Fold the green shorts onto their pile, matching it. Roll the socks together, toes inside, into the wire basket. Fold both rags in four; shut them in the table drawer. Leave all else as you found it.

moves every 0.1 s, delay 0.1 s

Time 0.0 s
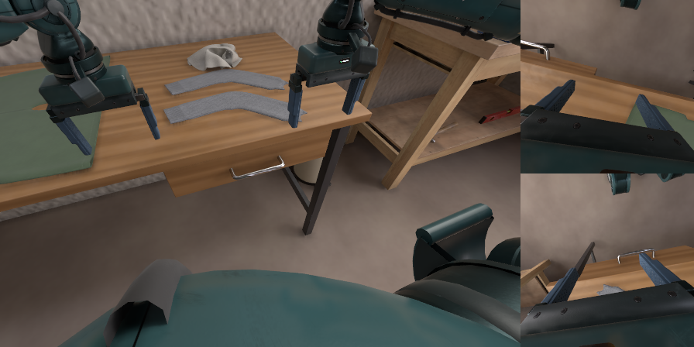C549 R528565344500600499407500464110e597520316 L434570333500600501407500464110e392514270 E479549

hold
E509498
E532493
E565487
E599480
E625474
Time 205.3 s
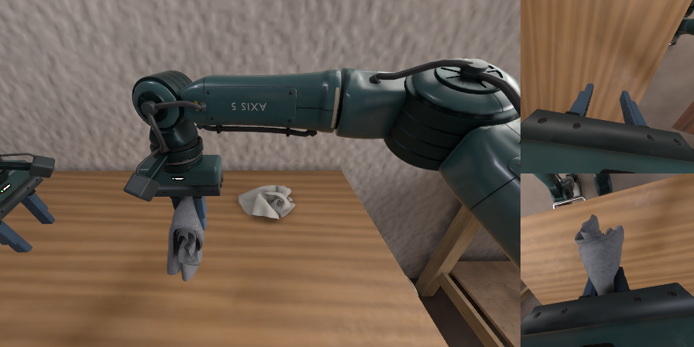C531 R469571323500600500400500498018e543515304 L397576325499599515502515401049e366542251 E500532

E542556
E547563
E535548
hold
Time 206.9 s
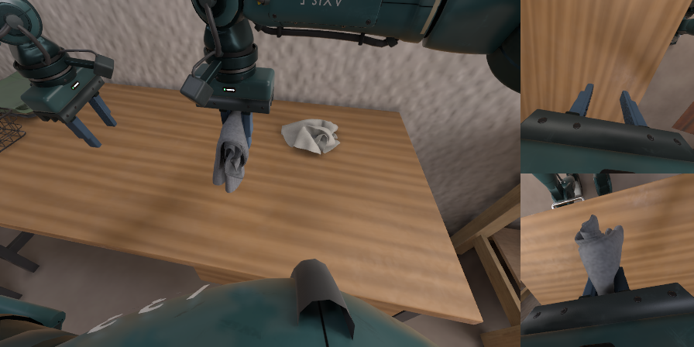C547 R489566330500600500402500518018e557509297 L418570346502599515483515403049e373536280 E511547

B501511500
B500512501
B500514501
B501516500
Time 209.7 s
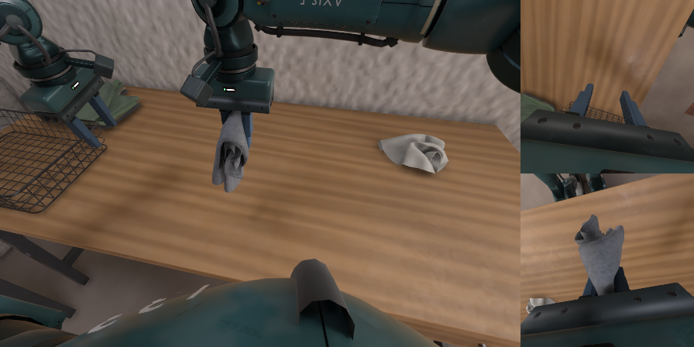C547 R489566330500600500402500518018e559509297 L418570346502599515483515403049e375536279 E511547

B502542501
B502543501
B502542501
B502543501
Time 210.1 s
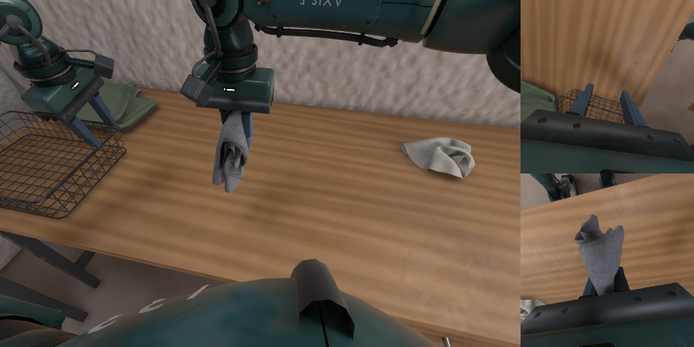C547 R489566330500600500402500518018e559509297 L418570346502599515483515403049e375536279 E511547

B503543501
B503543501
B502542501
B502542501
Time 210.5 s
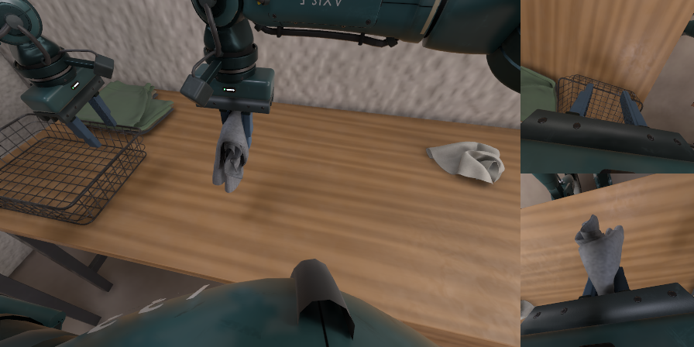C547 R489566330500600500402500518018e559509296 L418571346503599515483515403049e375536279 E511547

B502542501
B502542501
B502542501
B502541501
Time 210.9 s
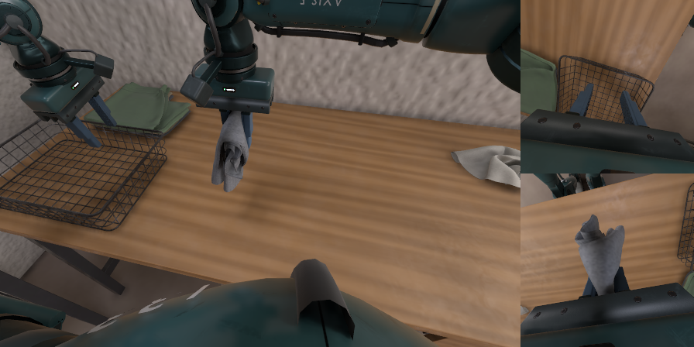C547 R489566330500600500402500518018e559509296 L418570346503599515483515403049e375536279 E511547

B502541501
B502540500
B502540500
B502539501
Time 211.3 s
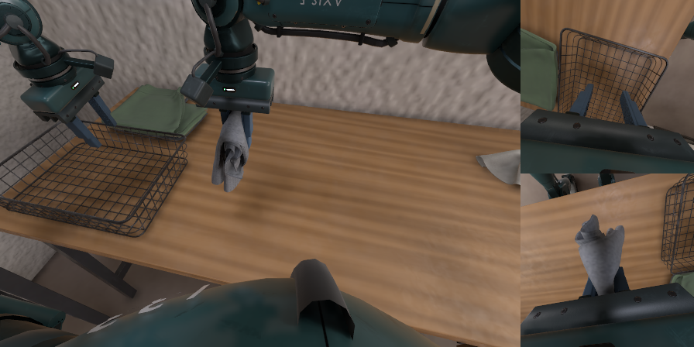C547 R489566330500600500402500518018e559509297 L418570346503599515483515403049e375536279 E511547

B502538501
B502537501
B502536501
B502535501
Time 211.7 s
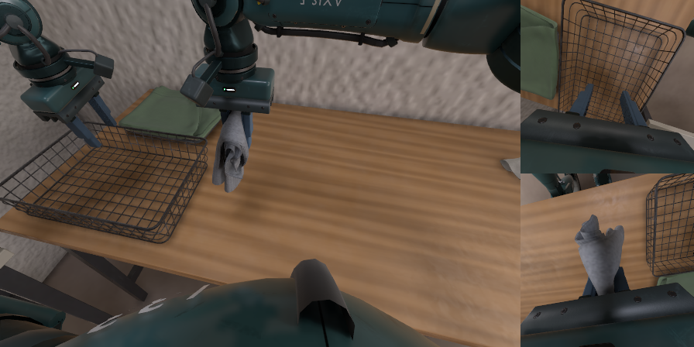C547 R489566330500600500402500518018e559509297 L418570346503599515483515403049e375536279 E511547

B502534501
B502533500
B501532500
B501531501
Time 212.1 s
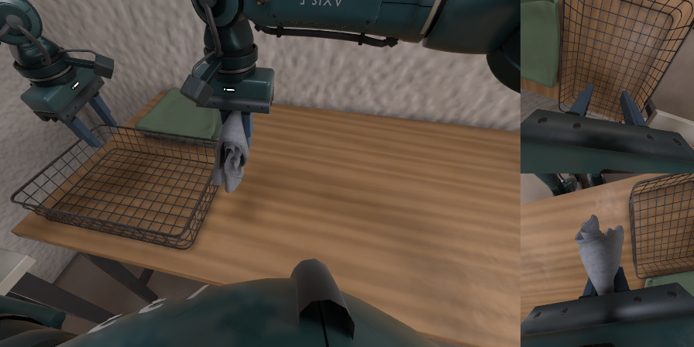C547 R489566330500600500402500518018e559509297 L418570346503599515483515403049e375536279 E511547

B501530501
B502528501
B502527500
B502526500
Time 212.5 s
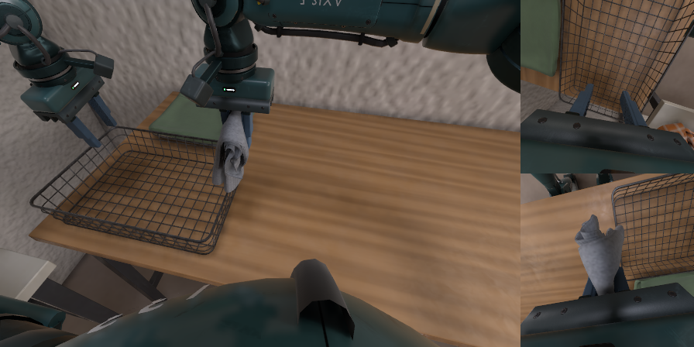C547 R489566330500600500402500518018e558509297 L418570346503599515483515403049e374536279 E511547

B501525500
B501523501
B501521501
B501519501
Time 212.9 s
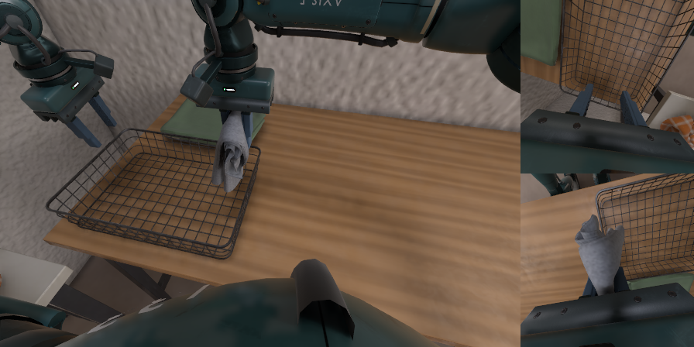C547 R489566330500600500402500518018e558509297 L418570346503599515483515403049e374536280 E511547

B501518500
B501517500
B501515500
B500513501
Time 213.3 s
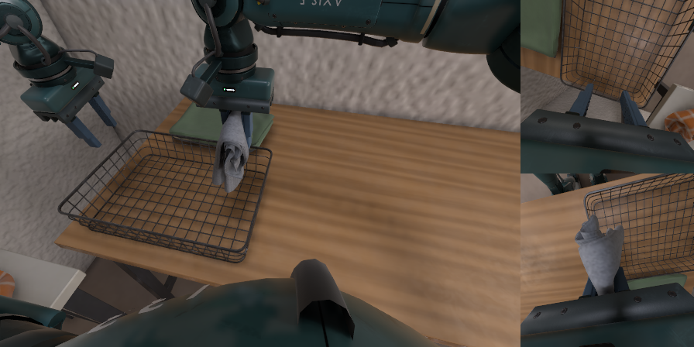C547 R489566330500600500402500518018e558509297 L418570346503599515483515403049e374536280 E511547

B500512500
B501510500
B501508500
B500507500
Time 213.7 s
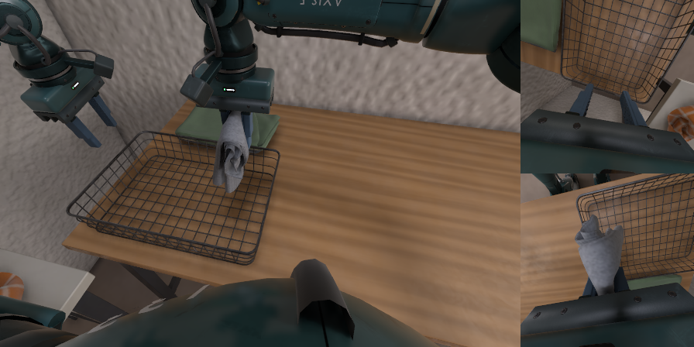C547 R489566330500600500402500518018e558509297 L418570346503599515483515403049e373536280 E511547

B500505500
B500503500
hold
hold
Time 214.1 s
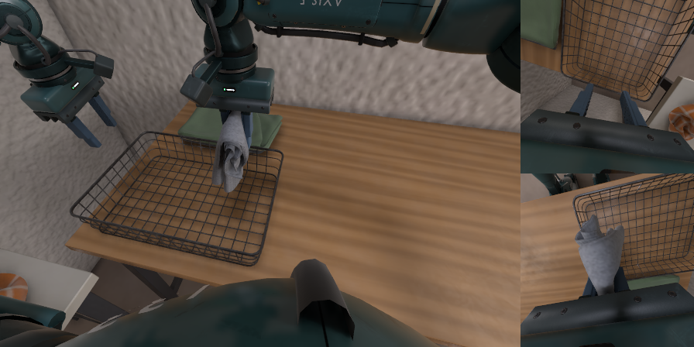C547 R489566330500600500402500518018e557509297 L418570346503599515483515403049e373536280 E511547

hold
hold
hold
hold
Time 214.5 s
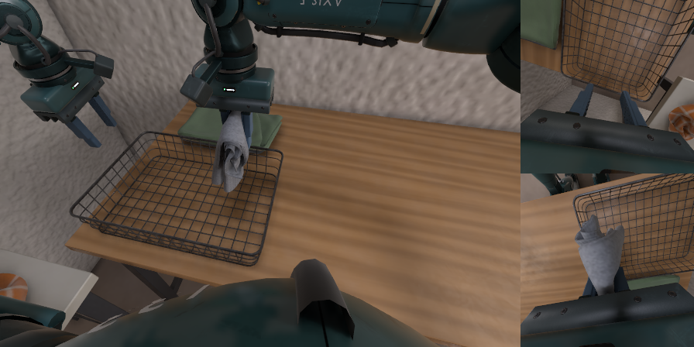C547 R489566330500600500402500518018e557509297 L418570346503599515483515403049e373536280 E511547

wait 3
R499504502
R498508503500500501500
R497514505500500502500
R496517507500501502500
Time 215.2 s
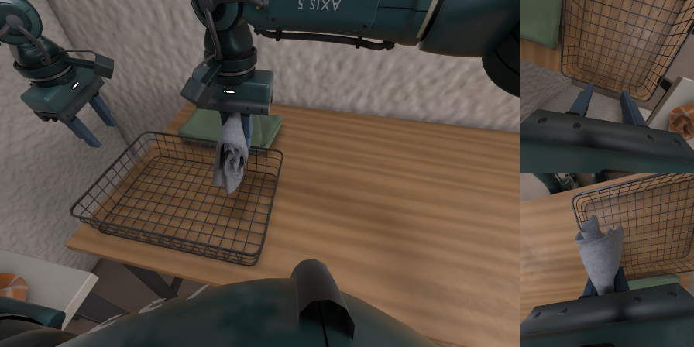C547 R488567331500600500402500518018e557510297 L418570346503599515483515403049e373536280 E511547

R495519508501501502500
R494518507501500502500
R494518507501500502500
R494518507500500502500
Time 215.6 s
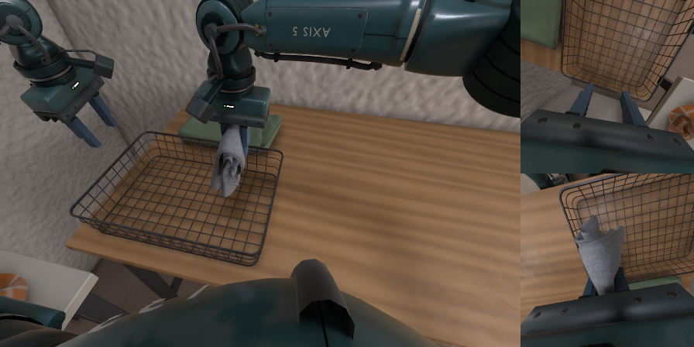C547 R486575333497600501402497519018e556514299 L418570346502599515483515403049e373536280 E511547

R493519506500500503500
R493519506501501503500
R493519506501501502500
R493518506500500502500
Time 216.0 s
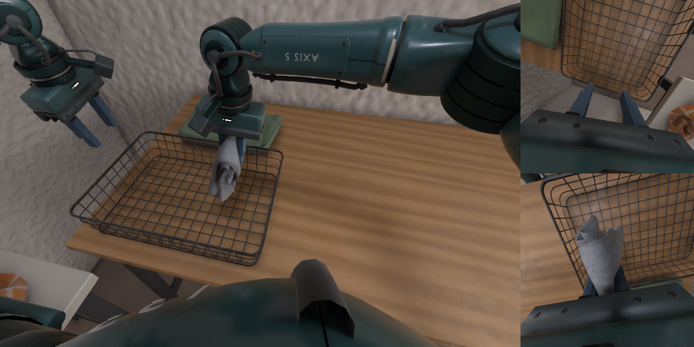C547 R484583336493600501402493520018e554520300 L418570346502599515483515403049e373536280 E511547

R492518506500500503500
R492518506501501503500
R492518505501500503500
R492519505501500503500
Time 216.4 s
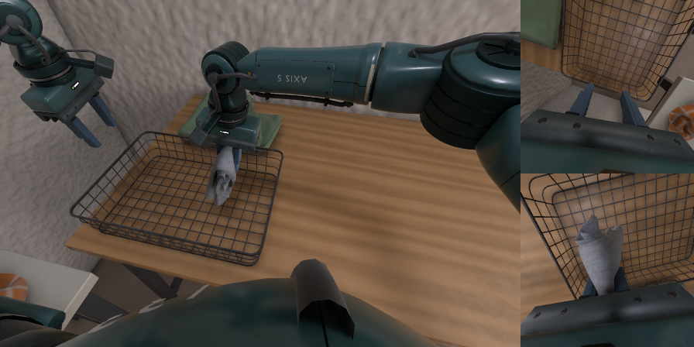C547 R480590339490599502403490521018e551525301 L418570346502599515483515403049e373536280 E511547

R492519505501500504500
R491518505501500504500
R490517505501500504500
R489517505501500505500
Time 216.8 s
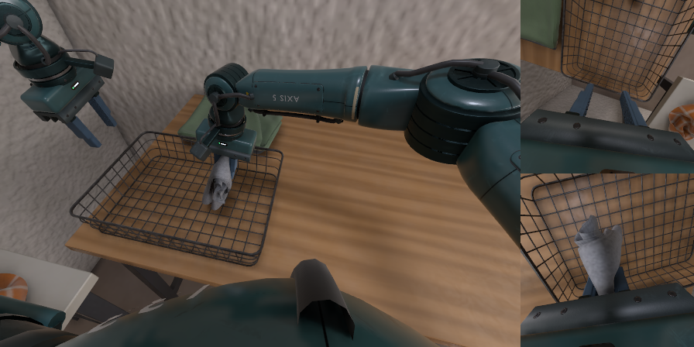C547 R477598340485599503403485521018e550531302 L418570346502599515483515403049e373536280 E511547

R488516504502500506500
R486515505502500507500
R484514505502499507500
R483512505502499508500
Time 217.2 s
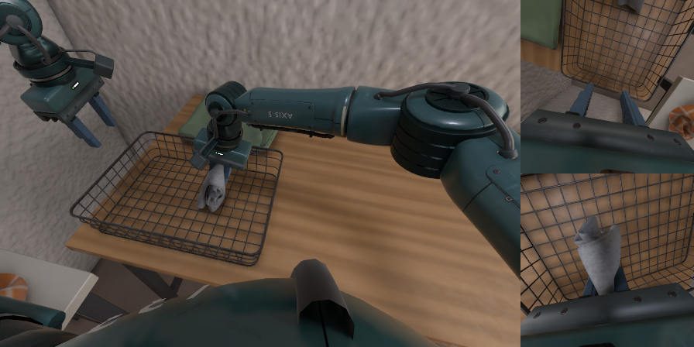C547 R472605342477597505405477521018e548536302 L418570346502599515483515403049e373536280 E511547

R482511505502500509500
R482511505502500509500
R482511505502500510500
R482511504502500511500
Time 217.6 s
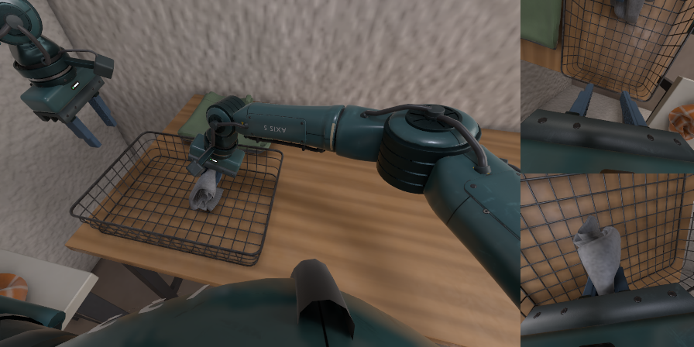C547 R464610344466594507408465520018e545542301 L418570346502599515483515403049e373536280 E511547

R485509504502500510500
R490506503502500507500
R495503502
hold
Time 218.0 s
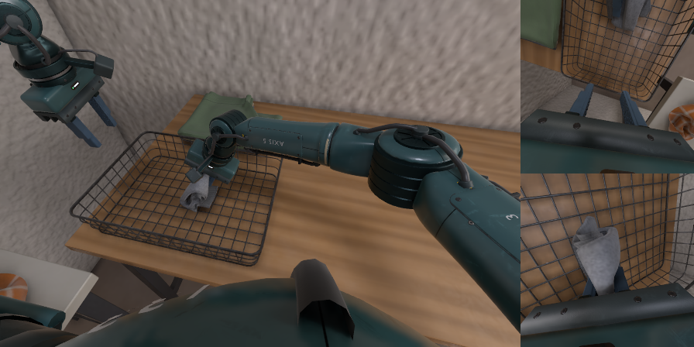C547 R458614346454588510414453519018e545548300 L418570346502599515483515403049e373536280 E511547

hold
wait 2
R500500500501500502500
R500500500501500504500
R501501499501500507500
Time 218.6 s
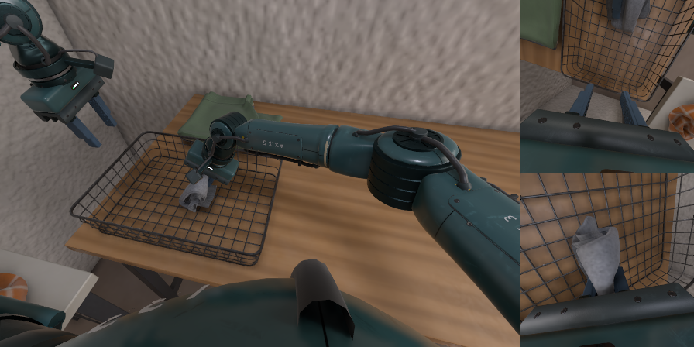C547 R458614346453588510414452518018e545549300 L418570346503599515483515403049e373536280 E511547

R501500499501500508500
R501500500502500509500
R501500500502499508500
R501500499502499507500
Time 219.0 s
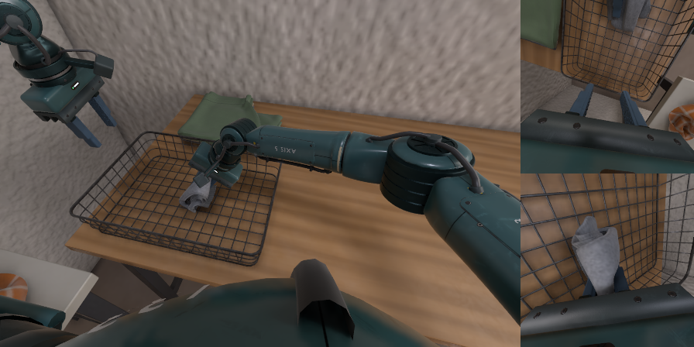C547 R458614346444582512420443518018e551552300 L418570346503599515483515403049e373536280 E511547

R501499499501500505500
R500500500
R500500500500500501500
hold
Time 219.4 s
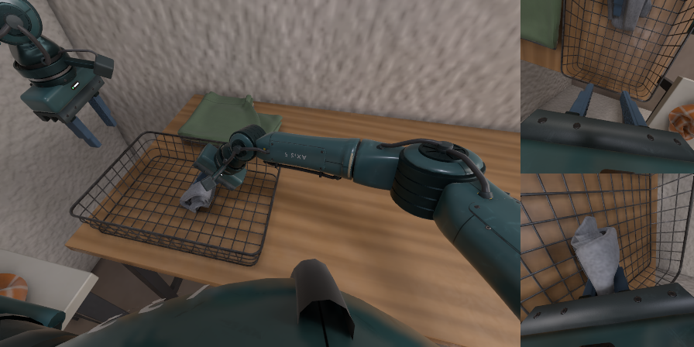C547 R458614346438578513424437516018e555554300 L418570346503599515483515403049e373536280 E511547

hold
hold
hold
R500499501500500500510
R501498501500500500523
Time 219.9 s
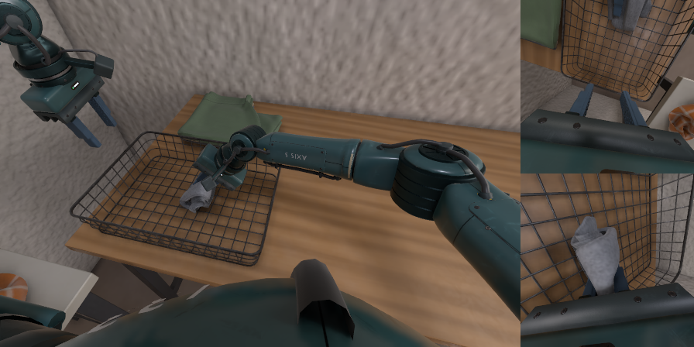C547 R458614346438577513424437516019e555554300 L418570346503599515483515403049e373536280 E511547

R501497500
R502497499500500500523
R502497500
R502497500500500500515
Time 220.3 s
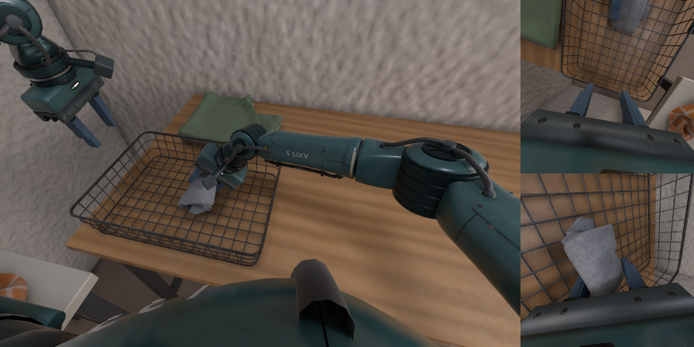C547 R459613346438577513424437516054e556553300 L418570346503599515483515403049e373536280 E511547

R502497500
R501497500
hold
hold
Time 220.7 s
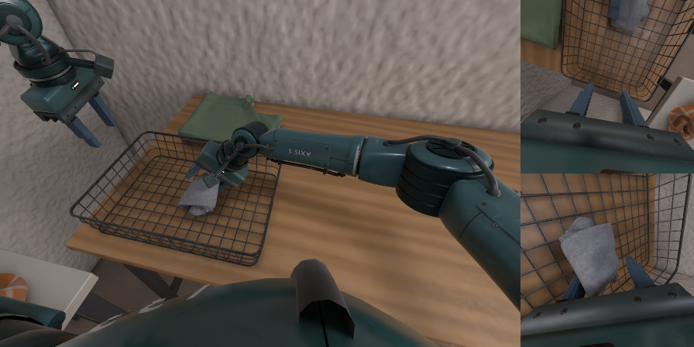C547 R460612346438577513424437516064e557553300 L418570346503599515483515403049e373536280 E511547

hold
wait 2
R505497499500500500505
R510493497500500500513
R515488497e517486502
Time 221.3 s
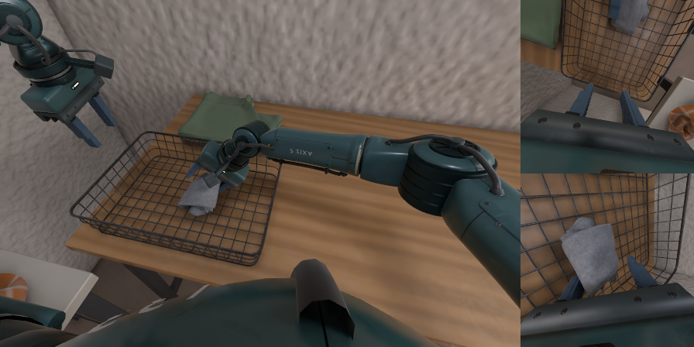C547 R461611345438577513424437516074e558552300 L418570346503599515483515403049e373536280 E511547

R517484496500500499500e518483502
R518481495500500497500
R517480494499500496500
R516479495499500495500
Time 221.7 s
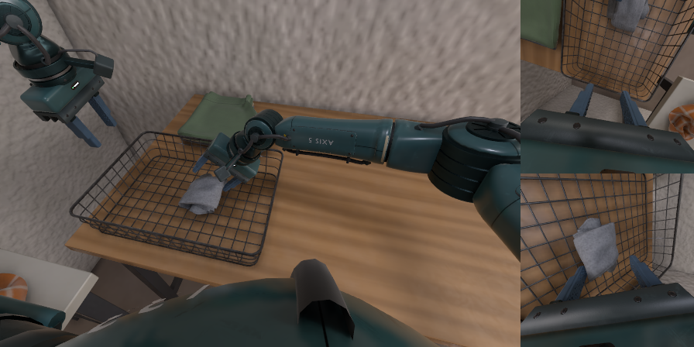C547 R468604344440579513423439516077e565546301 L418570346503599515483515403049e373536280 E511547

R514478495498500494503
R514477495498500494500
R513478494499500494500
R514478494499500494500
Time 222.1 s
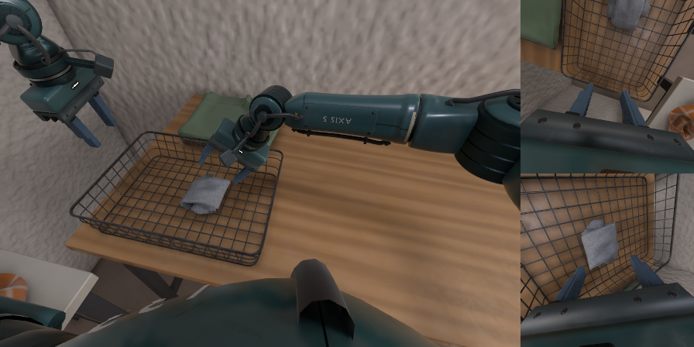C547 R474595342447584512418445518080e569537301 L418570346503599515483515403049e373536280 E511547

R515478494498500494495
R516479494498500494500
R516480493498500494496
R516480493499500493500
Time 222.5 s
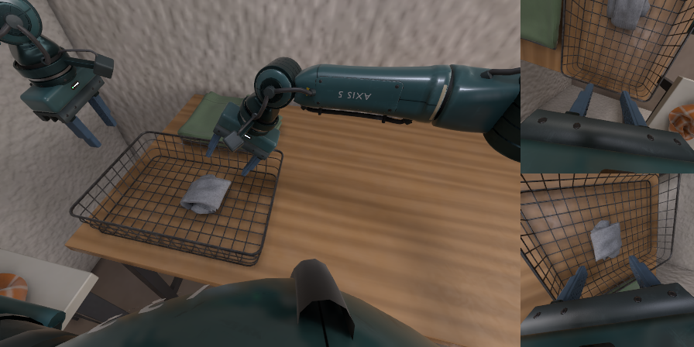C547 R480586339454588510414453519073e572529300 L418570346503599515483515403049e373536280 E511547

R516479493499499493500
R517479493498499494500
R517481494498500494497
R514485494499500495500
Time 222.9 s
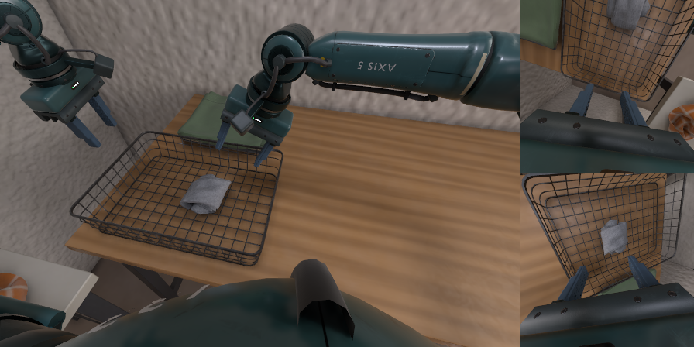C547 R488577336462592508410461519070e575522298 L418570346503599515483515403049e373536280 E511547

R510489495499500496500
R506494498
hold
hold
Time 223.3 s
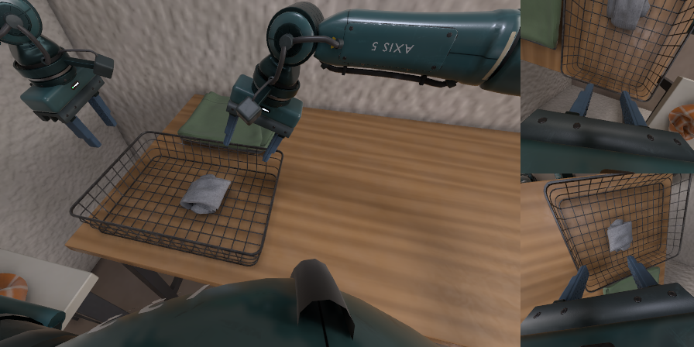C547 R491573335467594507408466520070e577518297 L418570346503599515483515403049e373536280 E511547

hold
R503500499500500499500 L503500499500503500504
R507499498 L506501499499507501509
R513498496500500498500 L510502499499511501500
R516498495500500498500 L513503498498514501505
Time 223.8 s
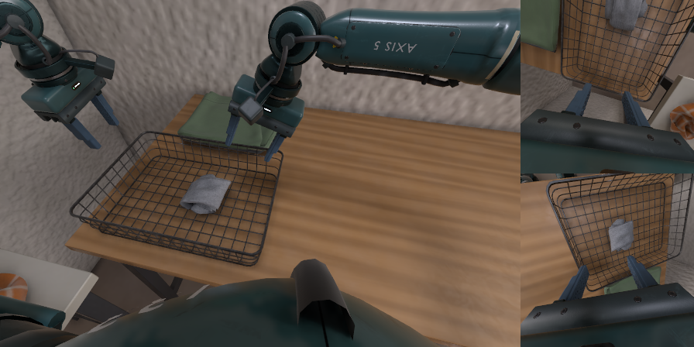C547 R493573335468594507408467520070e578518296 L419570346503599515478515404058e373536280 E511547

R518498494499500497500 L514503497498515501500
R519499494499500497500 L514504498498515502505
R519499494499500497500e513494493 L513505498498515502500
R519499494499500497500 L513506498498516501505
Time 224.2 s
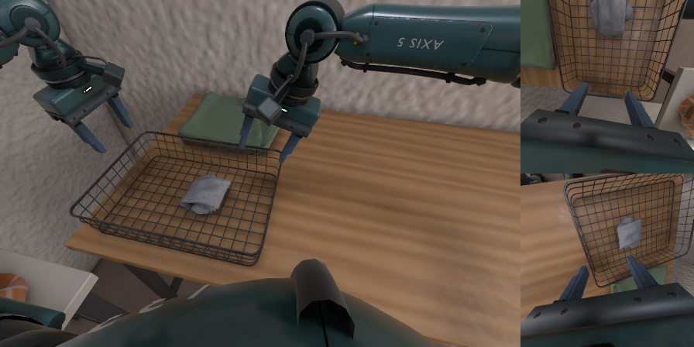C547 R500572332471596506407470520070e583517294 L425572345503599511458512410068e375537284 E511547

R520498494499500497500 L513506498498516501500
R521498494 L514507498499515501505
R521499494500500497500 L514508498499515502500
R521499494500500497500 L514508498498515502505
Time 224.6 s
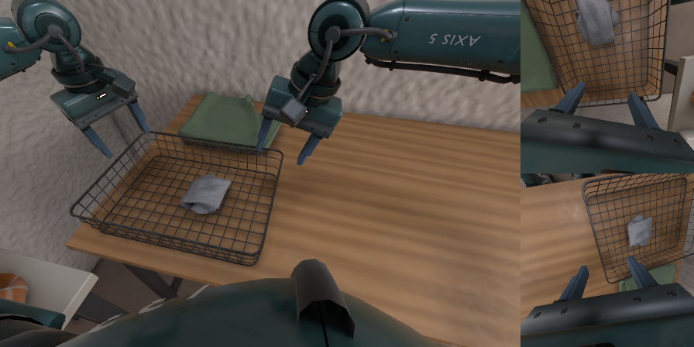C547 R508571330474597506406474520070e589515291 L431574344504600508439509421078e377538287 E511547

R521499494499500497500 L513508498498515501500
R522499494499500497500 L513509499498515501505
R522499494499500497500 L513509499498515501500
R523499495499500497500 L513509498498516501505
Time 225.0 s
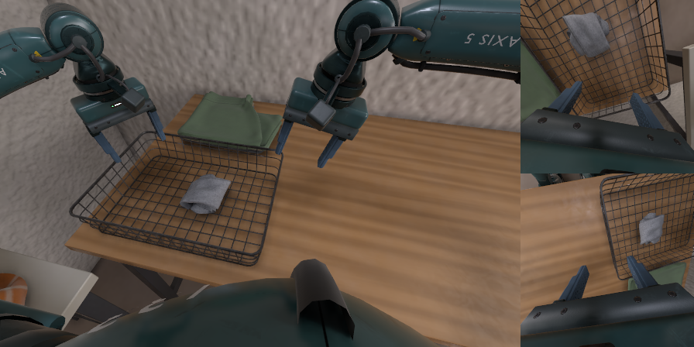C547 R517571327479598505405478520070e595514288 L436578344503600505423505437088e380539291 E511547

R523499495499500497500e514496489 L513510498499516502500
R523499494499500497500 L514510498499515502506
R523500494499500497500 L513510499498515501500
R524500495499500497500 L513510499498515501500
